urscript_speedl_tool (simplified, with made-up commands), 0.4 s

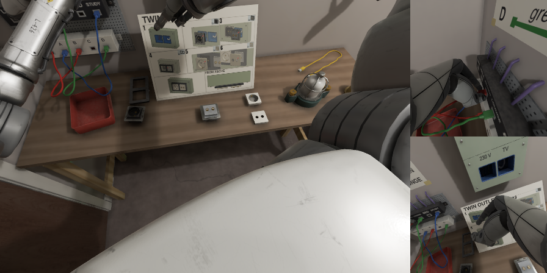R -113 270 496, -74 66 11, 26 14 95, 11, tips 15 31 134, 16 70 136, 7 47 80, -11 43 71. L -498 311 601, -8 80 59, 97 -7 23, 4, tips 16 -35 135, 17 -62 136, 7 -49 68, -11 -47 60. Base. Head -31 60. Camera 1397, 0 87 49, 100 0 0

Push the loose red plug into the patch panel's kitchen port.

right: speedl(in_tool([0.000, -0.001, -0.001, 0.00, 0.00, 0.00]), a=5)
right: rq_move(227)
right: set_thumb([0.000, 0.000, 0.000])
right: set_index([0.000, 0.000, 0.000])
right: set_middle([0.000, 0.000, 0.000])
right: set_ring([0.000, 0.000, 0.000])
left: speedl(in_tool([0.000, 0.000, -0.001, 0.00, 0.00, 0.00]), a=5)
left: rq_move(234)
left: set_thumb([-0.001, 0.012, -0.002])
left: set_index([0.000, -0.011, -0.001])
left: set_middle([0.000, 0.000, 0.000])
left: set_ring([0.000, 0.000, 0.000])
set_base([0.000, 0.000, 0.000])
set_head([0.00, 0.00])
